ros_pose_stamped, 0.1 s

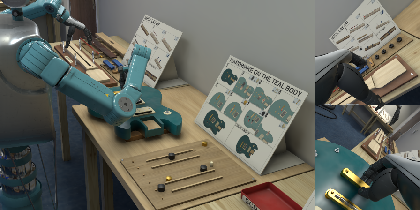R 474 -54 937, 0 7 -100, 12 99 7, 13, tips 15 31 124, 24 58 125, 7 59 125. L 420 318 1048, 0 0 -100, -100 0 0, 96, tips 15 12 123, 21 -106 124, 4 -106 125. Base. Camera -294 -1509 1612, 49 77 -41, 85 -53 1
right_pose: {position: {x: 0.4743, y: -0.0536, z: 0.9366}, orientation: {x: -0.059, y: -0.998, z: -0.034, w: 0.003}}
right_gripper: {position: 0.0128}
right_thumb: {thumb_x: 0.0149, thumb_y: 0.0307, thumb_z: 0.1244}
right_index: {index_x: 0.0242, index_y: 0.0584, index_z: 0.1253}
right_middle: {middle_x: 0.0070, middle_y: 0.0587, middle_z: 0.1253}
left_pose: {position: {x: 0.4204, y: 0.3183, z: 1.0484}, orientation: {x: -0.707, y: 0.707, z: -0.002, w: 0.001}}
left_gripper: {position: 0.0960}
left_thumb: {thumb_x: 0.0152, thumb_y: 0.0120, thumb_z: 0.1231}
left_index: {index_x: 0.0212, index_y: -0.1057, index_z: 0.1242}
left_middle: {middle_x: 0.0041, middle_y: -0.1062, middle_z: 0.1253}
base: {forward: 0.0000, left: 0.0000, turn_left: 0.000}

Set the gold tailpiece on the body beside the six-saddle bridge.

right_pose: {position: {x: 0.4743, y: -0.0536, z: 0.9306}, orientation: {x: -0.059, y: -0.998, z: -0.033, w: 0.003}}
right_gripper: {position: 0.0000}
right_thumb: {thumb_x: 0.0160, thumb_y: 0.0467, thumb_z: 0.1194}
right_index: {index_x: 0.0224, index_y: 0.0496, index_z: 0.1223}
right_middle: {middle_x: 0.0061, middle_y: 0.0499, middle_z: 0.1214}
